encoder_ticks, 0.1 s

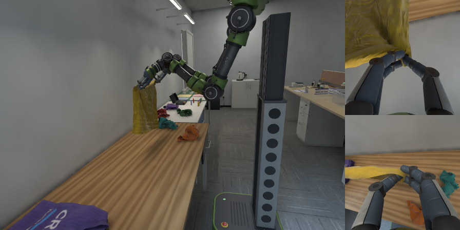R joints 8 20 107 59 -91 81, 677 -164 1272, 67 24 -70, 16 -97 -18, 0, tips 0 -4 145, 12 4 147, -12 2 146. L joints -15 17 113 -47 -82 -90, 677 166 1272, 71 -6 -70, 24 96 16, 0, tips 0 8 144, 12 -4 147, -12 -5 144. Torso joints 838. Base. Camera 171 1290 1411, 25 -93 -27, -97 -25 -6
2141,2278,3264,2722,1008,2975,0,0,-4,145,12,4,147,-12,2,146,1882,2236,3330,1512,1112,1019,0,0,8,144,12,-4,147,-12,-5,144,838,0,0,2048

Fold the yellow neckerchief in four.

2141,2278,3264,2722,1008,2975,0,0,19,131,12,-15,137,-12,-15,136,1882,2236,3330,1511,1112,1019,0,0,-12,133,12,14,138,-12,7,139,838,0,0,2048
